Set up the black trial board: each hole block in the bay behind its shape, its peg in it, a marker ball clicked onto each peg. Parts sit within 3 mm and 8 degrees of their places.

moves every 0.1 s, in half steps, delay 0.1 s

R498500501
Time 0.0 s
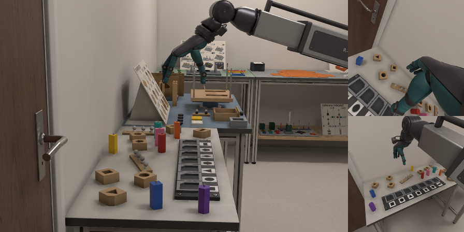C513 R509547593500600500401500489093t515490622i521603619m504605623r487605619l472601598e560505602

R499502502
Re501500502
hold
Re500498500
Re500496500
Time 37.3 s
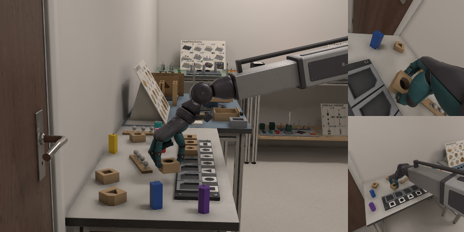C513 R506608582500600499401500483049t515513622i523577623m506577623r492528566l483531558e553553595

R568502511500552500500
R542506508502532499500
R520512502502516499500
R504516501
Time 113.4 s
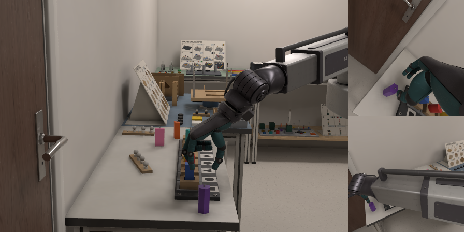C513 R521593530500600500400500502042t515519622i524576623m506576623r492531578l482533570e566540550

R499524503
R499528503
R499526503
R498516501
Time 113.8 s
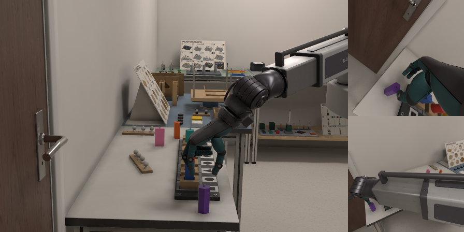C513 R521598530500600501400500502042t515519622i524576623m506576623r492531578l482533570e566545550

R498506501
hold
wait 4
R500498500
hold
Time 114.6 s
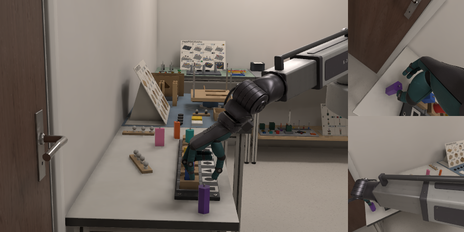C513 R521599530500600500400500502042t515519622i524576623m506576623r492531578l482533570e566545550

hold
hold
R499518503
R499536503
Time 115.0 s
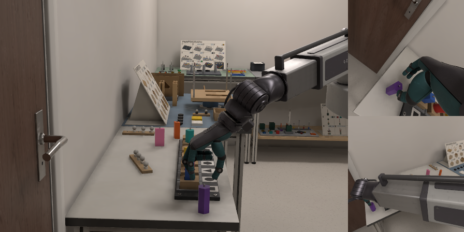C513 R521601530500600500400500502042t515519622i524576623m506576623r492531578l482533570e566546550

R499546503500502500500
R499548503t500502500i500499500m500497500
R501540502t500506500i500496500m500494500
R499528503
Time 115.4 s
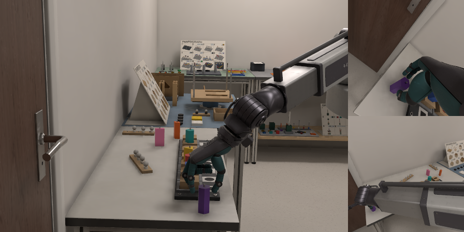C513 R521610530500600501400500503038t515521622i524575623m506574623r492531578l482533570e567555550

R499514503t500505500i500496500m500494500
R498506501t500504500i500496500m500494500
R498502501t500504500i500496500m500494500
Rt500505500i500496500m500494500
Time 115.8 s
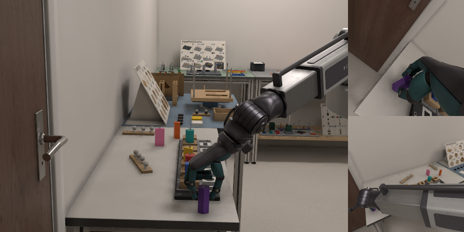C513 R521613530500600501400500503027t515526622i524569623m506567624r492531578l482533570e566557550

Rt500500499i500496500m500499499
Ri500496500
Ri500495500
Rt500506499i500499500m500496499
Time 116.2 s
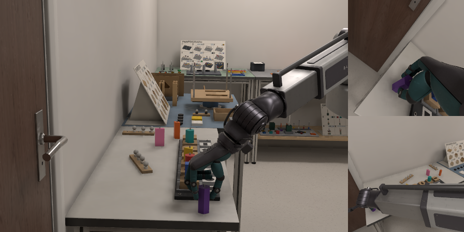C513 R521613530500600501400500503027t515524622i524565623m506566623r492531578l482533570e566557550

Rt501514497i499497499m500492498r500499497l501499498
Rt502521494i499494498m500490497r500499496l501499496
Ri499492498r500499496l502499496
Ri499491498m499489496r500499496l502499496
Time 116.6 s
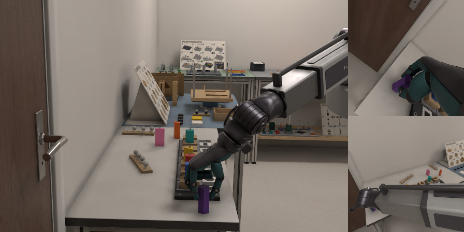C513 R521613530500600501400500503023t515527622i524566623m506566623r492530575l483532566e566557550

R499498503r500499496l501500496
R498482505r500499496l501499496
R497460512499504498500m500489496r500499496l501499496
R497428535499512498500r500499496l501500496
